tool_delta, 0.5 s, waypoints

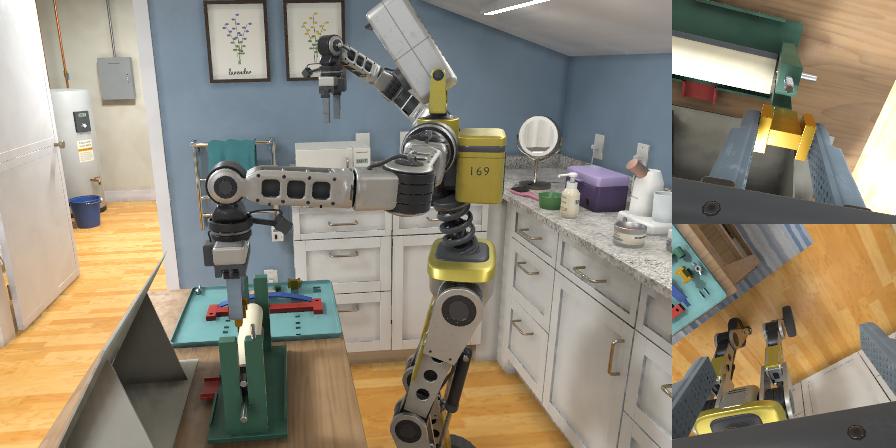R -16 154 1685, 0 100 0, 25 0 97, 110. L -172 379 818, 0 100 0, 8 0 -100, 37. Base. Camera 635, -1 28 96, 100 2 0

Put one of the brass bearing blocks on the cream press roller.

R500500500 L500500550500500499463 B500500500
